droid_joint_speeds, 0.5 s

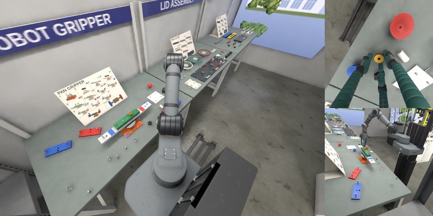R joints 49 3 51 100 -9 35 -52, 406 -421 16, -1 0 -100, 13 99 0, 41. Torso joints 813. Base. Camera -7 113 793, 44 -47 -77, -73 -69 0

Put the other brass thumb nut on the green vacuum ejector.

[0.00, 0.00, 0.00, 0.00, 0.00, 0.00, 0.00, 0.86, 0.000, 0.000, 0.000, 0.000]
